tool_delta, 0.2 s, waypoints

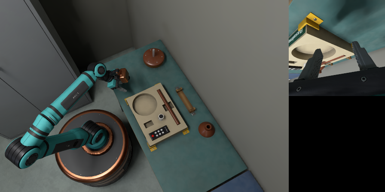R -184 1252 677, 61 80 -3, 5 0 100, 60. Camera 2209, -5 90 43, 100 5 0

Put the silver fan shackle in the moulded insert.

R538541481500502500500
